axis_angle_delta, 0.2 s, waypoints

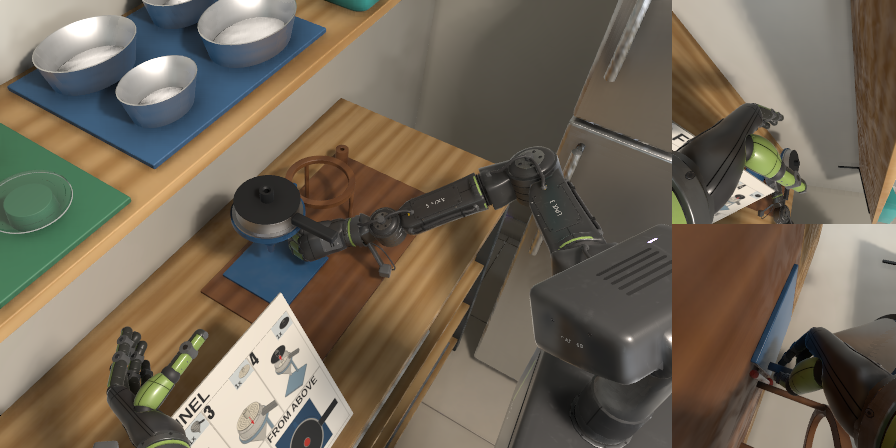R 610 -327 40, 81 -32 -49, 37 93 0, 0, tips 15 36 124, 16 58 125, 7 45 64, -10 41 57, -21 41 52. L 527 138 385, 25 -96 11, -88 -18 43, 96, tips 15 12 123, 21 -106 124, 4 -106 125, -13 -107 122, -28 -104 102. Base. Camera 171 392 1060, 28 -59 -76, -89 -46 3

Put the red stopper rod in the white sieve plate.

right position: 0.1 1.8 -0.1; rotation: 0.54 0.81 -0.22 0.6; gripper: 0.0; thumb: 0.4 3.4 -1.7; index: 0.6 -3.2 -1.7; middle: 0.0 0.0 -0.1; ring: 0.0 0.1 -0.1; little: 0.1 -0.1 0.1
left position: 0.0 -0.1 0.0; rotation: -0.76 -0.65 -0.01 0.1
base: 0.0 0.0 0.0
